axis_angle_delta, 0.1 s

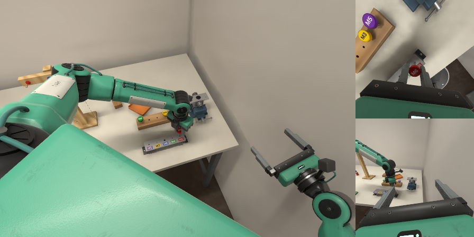R 505 -70 340, 60 78 -16, 79 -57 23, 110. L 537 270 88, 0 0 -100, -14 -99 0, 29. Camera 118 37 853, 51 29 -81, 50 -86 0

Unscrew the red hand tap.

right position: 0.0 0.0 0.0; rotation: 0.28 -0.96 0.05 0.1
left position: 0.0 0.0 0.1; rotation: 0.00 0.01 1.00 11.5; gripper: 0.0
